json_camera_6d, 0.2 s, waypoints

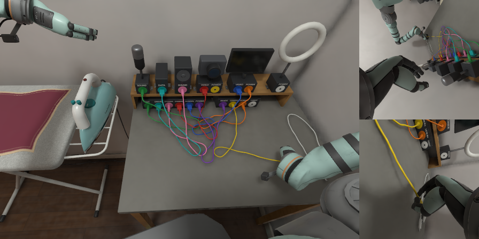R 383 156 613, 44 58 68, 21 -81 55, 0, tips 14 30 91, 16 45 92, 5 37 57. L -244 -232 458, 43 -23 87, -85 -44 31, 20, tips 13 -23 105, 18 -55 105, 4 -56 105. Base. Head -19 46. Camera 607, 3 -61 -79
{"right": {"position": [0.383, 0.156, 0.613], "rotation": [-0.871, 0.099, 0.481, 0.211, -0.809, 0.549], "gripper": 0.000, "thumb": [0.014, 0.030, 0.091], "index": [0.016, 0.045, 0.092], "middle": [0.005, 0.037, 0.057]}, "left": {"position": [-0.244, -0.232, 0.458], "rotation": [-0.313, 0.870, 0.382, -0.845, -0.438, 0.306], "gripper": 0.020, "thumb": [0.013, -0.023, 0.105], "index": [0.018, -0.055, 0.105], "middle": [0.004, -0.056, 0.105]}, "base": [0.000, 0.000, 0.000], "head": [-0.332, 0.811]}

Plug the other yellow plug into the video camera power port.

{"right": {"position": [0.304, 0.096, 0.631], "rotation": [-0.866, 0.477, 0.146, -0.337, -0.776, 0.533], "gripper": 0.001, "thumb": [0.015, 0.034, 0.089], "index": [0.017, 0.041, 0.090], "middle": [0.005, 0.037, 0.056]}, "left": {"position": [-0.244, -0.232, 0.459], "rotation": [-0.312, 0.870, 0.382, -0.845, -0.438, 0.306], "gripper": 0.020, "thumb": [0.013, -0.023, 0.105], "index": [0.018, -0.056, 0.106], "middle": [0.004, -0.056, 0.105]}, "base": [0.000, 0.000, 0.000], "head": [-0.332, 0.811]}
